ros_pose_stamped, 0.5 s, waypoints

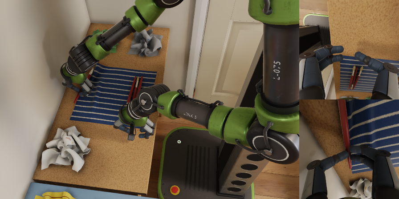R 561 -39 786, 0 -1 -100, -99 17 0, 2, tips 0 -10 129, 12 9 131, -12 9 131. L 310 132 816, -1 0 -100, 100 0 -1, 24, tips 0 21 129, 12 -20 131, -12 -20 131. Base. Camera 173 586 1697, 10 -56 -82, -99 -14 -3
right_pose: {position: {x: 0.5612, y: -0.0388, z: 0.7863}, orientation: {x: 0.644, y: -0.765, z: 0.003, w: 0.001}}
right_gripper: {position: 0.0024}
right_thumb: {thumb_x: 0.0000, thumb_y: -0.0102, thumb_z: 0.1293}
right_index: {index_x: 0.0115, index_y: 0.0092, index_z: 0.1313}
right_middle: {middle_x: -0.0115, middle_y: 0.0092, middle_z: 0.1308}
left_pose: {position: {x: 0.3098, y: 0.1318, z: 0.8161}, orientation: {x: -0.708, y: -0.706, z: 0.002, w: 0.003}}
left_gripper: {position: 0.0239}
left_thumb: {thumb_x: 0.0000, thumb_y: 0.0210, thumb_z: 0.1292}
left_index: {index_x: 0.0115, index_y: -0.0199, index_z: 0.1308}
left_middle: {middle_x: -0.0115, middle_y: -0.0202, middle_z: 0.1310}
base: {forward: 0.0000, left: 0.0000, turn_left: 0.000}

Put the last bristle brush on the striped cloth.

right_pose: {position: {x: 0.5622, y: -0.0390, z: 0.8021}, orientation: {x: 0.644, y: -0.765, z: 0.003, w: 0.001}}
right_gripper: {position: 0.0000}
right_thumb: {thumb_x: 0.0000, thumb_y: -0.0060, thumb_z: 0.1273}
right_index: {index_x: 0.0115, index_y: 0.0059, index_z: 0.1294}
right_middle: {middle_x: -0.0115, middle_y: 0.0068, middle_z: 0.1292}
left_pose: {position: {x: 0.3098, y: 0.1317, z: 0.8162}, orientation: {x: -0.708, y: -0.706, z: 0.002, w: 0.003}}
left_gripper: {position: 0.0236}
left_thumb: {thumb_x: 0.0000, thumb_y: 0.0212, thumb_z: 0.1296}
left_index: {index_x: 0.0115, index_y: -0.0202, index_z: 0.1307}
left_middle: {middle_x: -0.0115, middle_y: -0.0203, middle_z: 0.1310}
